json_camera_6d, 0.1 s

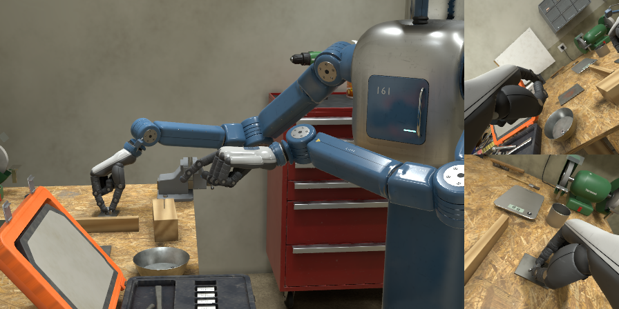R -411 171 2053, 1 100 -2, -100 1 1, 0, tips 23 51 177, 23 78 178, 9 64 89, -14 61 80, -31 60 72. L -50 111 1650, -53 84 13, 85 50 18, 0, tips 46 -111 134, 41 -155 172, 8 -57 91, -14 -54 83, -31 -53 77. Camera 698, 0 -97 -24
{"right": {"position": [-0.411, 0.171, 2.053], "rotation": [-0.010, -0.017, -1.000, -1.000, 0.010, 0.009], "gripper": 0.000, "thumb": [0.023, 0.051, 0.177], "index": [0.023, 0.078, 0.178], "middle": [0.009, 0.064, 0.089], "ring": [-0.014, 0.061, 0.080], "little": [-0.031, 0.060, 0.072]}, "left": {"position": [-0.050, 0.111, 1.650], "rotation": [-0.084, -0.209, 0.974, 0.845, 0.503, 0.181], "gripper": 0.000, "thumb": [0.046, -0.111, 0.134], "index": [0.041, -0.155, 0.172], "middle": [0.008, -0.057, 0.091], "ring": [-0.014, -0.054, 0.083], "little": [-0.031, -0.053, 0.077]}}

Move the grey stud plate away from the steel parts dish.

{"right": {"position": [-0.410, 0.172, 2.053], "rotation": [-0.010, -0.017, -1.000, -1.000, 0.011, 0.010], "gripper": 0.004, "thumb": [0.023, 0.047, 0.176], "index": [0.022, 0.085, 0.178], "middle": [0.009, 0.063, 0.090], "ring": [-0.014, 0.060, 0.081], "little": [-0.031, 0.059, 0.072]}, "left": {"position": [-0.050, 0.111, 1.650], "rotation": [-0.085, -0.209, 0.974, 0.845, 0.503, 0.181], "gripper": 0.000, "thumb": [0.046, -0.111, 0.134], "index": [0.041, -0.155, 0.172], "middle": [0.008, -0.057, 0.091], "ring": [-0.014, -0.053, 0.083], "little": [-0.030, -0.053, 0.077]}}
